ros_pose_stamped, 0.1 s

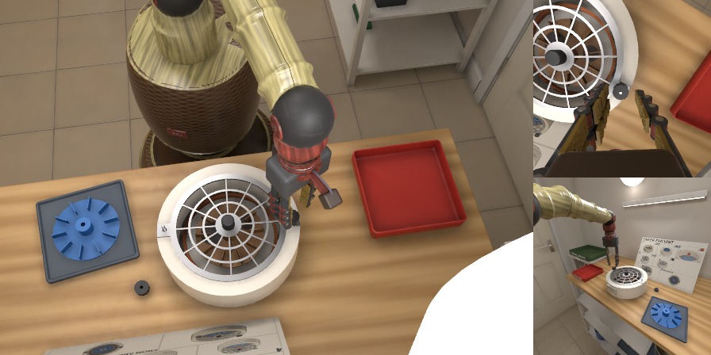R 535 400 144, 0 0 -100, -78 62 0, 40. Camera 942 459 1025, -45 -12 -88, -25 97 0
pose: {position: {x: 0.5354, y: 0.3996, z: 0.1443}, orientation: {x: -0.434, y: 0.901, z: -0.002, w: 0.001}}
gripper: {position: 0.0397}

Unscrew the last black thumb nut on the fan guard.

pose: {position: {x: 0.5355, y: 0.3988, z: 0.1279}, orientation: {x: -0.430, y: 0.903, z: 0.002, w: 0.000}}
